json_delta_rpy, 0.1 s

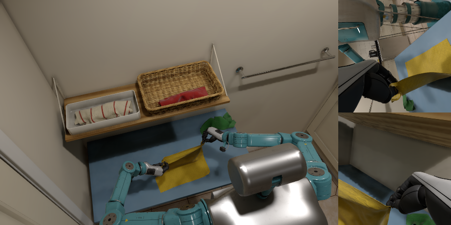R 489 11 201, 12 48 -87, 95 20 25, 0, tips 9 51 121, 20 41 122, 3 57 129. L 445 260 152, 62 -50 -61, 63 77 0, 0, tips 11 -52 119, 20 -54 124, 4 -59 125. Base. Camera -164 346 1386, 60 -14 -79, -27 -96 -3

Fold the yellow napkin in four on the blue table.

{"right": {"position": {"x": 11.3, "y": 0.6, "z": -12.4}, "rotation": {"roll": 0.3, "pitch": -1.8, "yaw": -0.8}}, "left": {"position": {"x": 9.2, "y": 0.5, "z": -10.1}, "rotation": {"roll": 0.2, "pitch": 0.3, "yaw": 1.6}}}
